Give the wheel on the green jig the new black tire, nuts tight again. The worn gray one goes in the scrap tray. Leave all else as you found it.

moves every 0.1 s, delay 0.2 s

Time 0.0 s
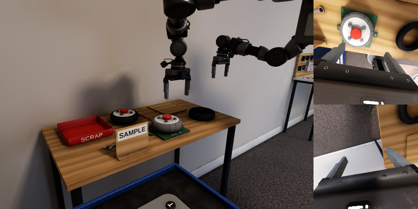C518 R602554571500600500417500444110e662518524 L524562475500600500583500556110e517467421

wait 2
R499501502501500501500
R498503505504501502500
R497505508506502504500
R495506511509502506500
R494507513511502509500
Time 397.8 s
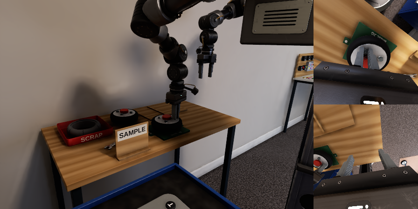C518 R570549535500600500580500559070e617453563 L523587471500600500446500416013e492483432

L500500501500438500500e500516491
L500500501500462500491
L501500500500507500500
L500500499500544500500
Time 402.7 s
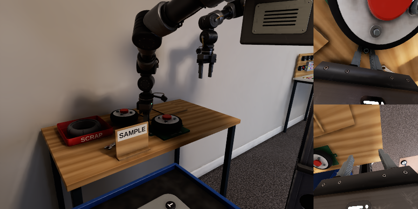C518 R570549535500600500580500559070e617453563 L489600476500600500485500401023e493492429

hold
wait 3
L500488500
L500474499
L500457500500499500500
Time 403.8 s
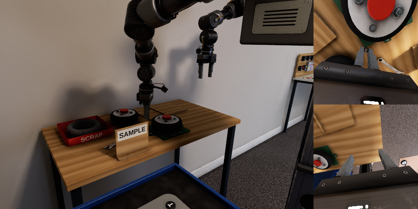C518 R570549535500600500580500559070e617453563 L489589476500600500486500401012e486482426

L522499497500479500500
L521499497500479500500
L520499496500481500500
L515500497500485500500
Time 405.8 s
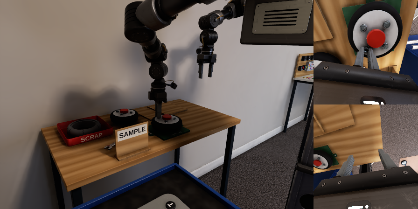C518 R570549535500600500580500559070e617453563 L503586474500600499519499402012e486486424

L501501502501556500500
L501501502500548500510
L500501501500512500506
L500501499500471500500
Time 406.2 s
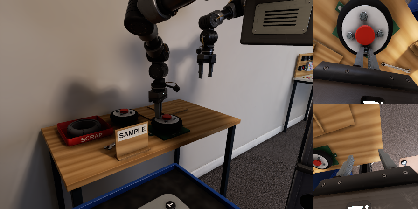C518 R570549535500600500580500559070e617453563 L503587475500600500449500414019e487480428

L500501498500445500500
L500501497500440500500
L499500498500439500500e499515492
L500501498500445500491
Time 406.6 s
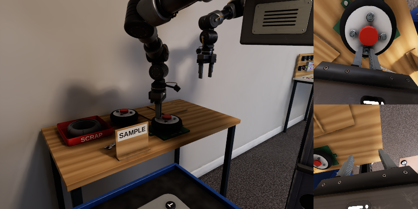C518 R570549535500600500580500559070e617453563 L503587474500600500482500402019e487483427

L500501500500484500500
L501501501500527500500
L501501502500556500500
L501501502500562500500
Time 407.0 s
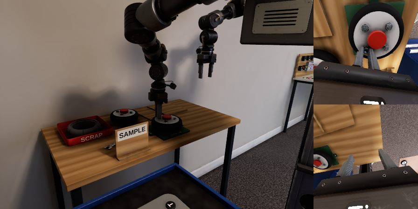C518 R570549535500600500580500559070e617453563 L503587474500600500529500404014e486487424

L500501502500563500500e503481512
L500501501500555500510
L500501501500516500505
L500501500500473500500
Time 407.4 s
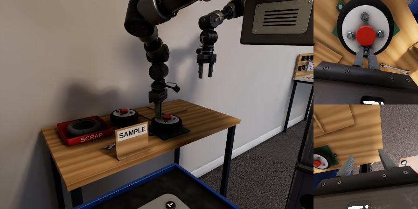C518 R570549535500600500580500559070e617453563 L503587474500600500450500413014e487481428

L500501499501445500500
L499501497500438500500
L499501497500438500500e499516491
L500500499500446500491
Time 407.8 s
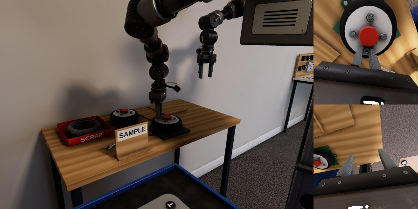C518 R570549535500600500580500559070e617453563 L503587474500600500482500402019e487483427

L500500500500484500500
L500500502500527500500
L500500502500555500500
L501500502500562500495
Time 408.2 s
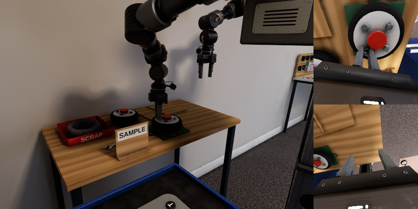C518 R570549535500600500580500559070e617453563 L503588474500600500534500406014e487488424

L501500502501563500500
L501500501501555500510e503483512
L500499500500516500505
L500499500500473500500
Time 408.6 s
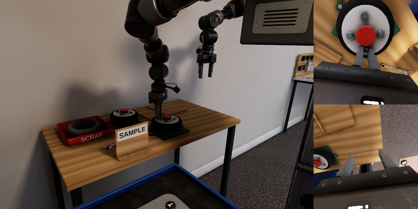C518 R570549535500600500580500559070e617453563 L503588474500600500450500413014e488482428

L500500499500445500500
L499501498500438500500
L499500497500438500500
L500500498500446500491
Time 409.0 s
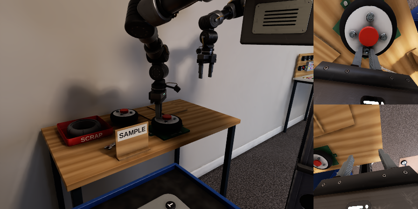C518 R570549535500600500580500559070e617453563 L503588474500600500482500402019e487483427

L500500500500484500500
L500500501500526500500e501490507
L500500502500555500500
L500500502500561500497
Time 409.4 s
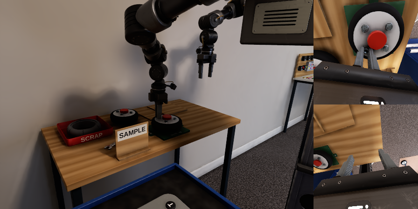C518 R570549535500600500580500559070e617453563 L503588474500600500528500404013e487488424

L501500502500562500497
L501500502501558500500
L500500501501539500500
L500500500500517500500
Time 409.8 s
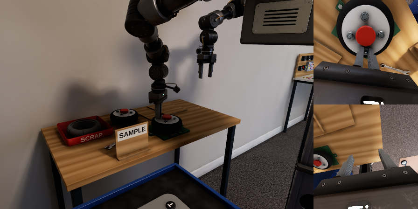C518 R570549535500600500580500559070e617453563 L503588474500600499450500413013e488482428

L500500500
hold
hold
L500500500500477500506
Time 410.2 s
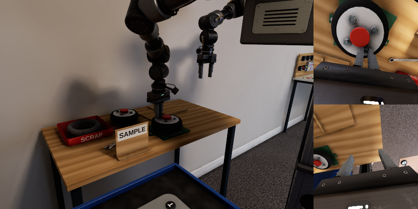C518 R570549535500600500580500559070e617453563 L503588474500600499431500428013e488479430

L499500500500454500500e497510492
L499500499500440500500
L499500498500439500500
L500500497500439500500
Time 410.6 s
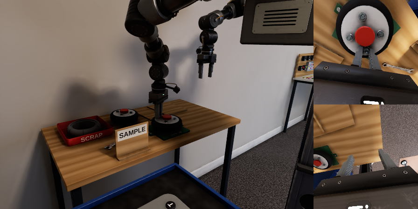C518 R570549535500600500580500559070e617453563 L503588475501600500463500407019e488481428

L500500498500446500491
L500500499500483500500
L501500501500527500500e501491506
L500499502500555501500
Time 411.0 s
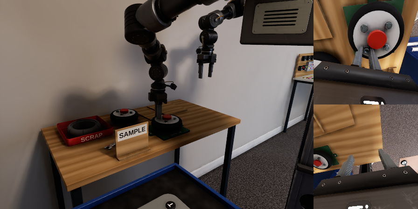C518 R570549535500600500580500559070e617453563 L503588474501600500536500407019e487488424

L500499502500562501500
L501499502500562500500
L501499501500554500506
L500499501500516500500e501493504
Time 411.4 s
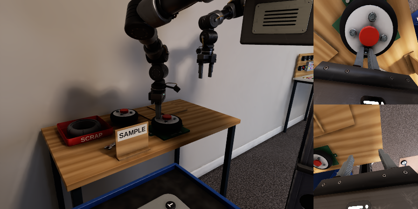C518 R570549535500600500580500559070e617453563 L503588474500600500469500405013e487484427

L499499499500473500500
L500500499500445500500
L500501498500439500500
L500501498500437500500
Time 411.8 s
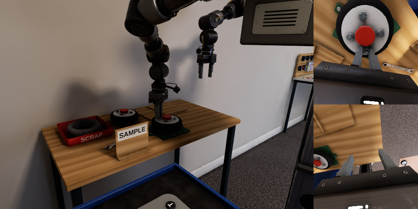C518 R570549535500600500580500559070e617453563 L503587475500600500453500412019e488481428

L500500498500446500491e499512492
L500500499500484500500
L500500501500527500500
L500500502500555500500
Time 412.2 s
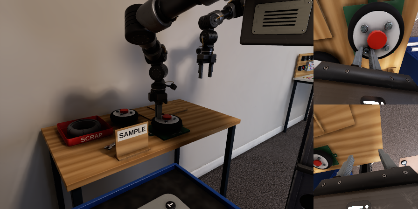C518 R570549535500600500580500559070e617453563 L503588474500600500531500405019e487488424

L500500502500562500500
L501500502500563500500
L501500501500555500510
L500500501501516500506e500492503
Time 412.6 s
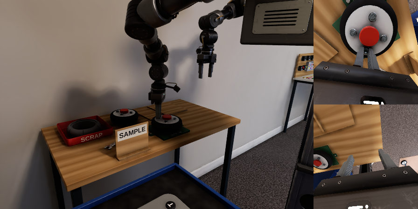C518 R570549535500600500580500559070e617453563 L503588474500600500469500405013e487484427

L500500500501473500500
L499500499500445500500
L499500497499439500500
L499500497500438500500
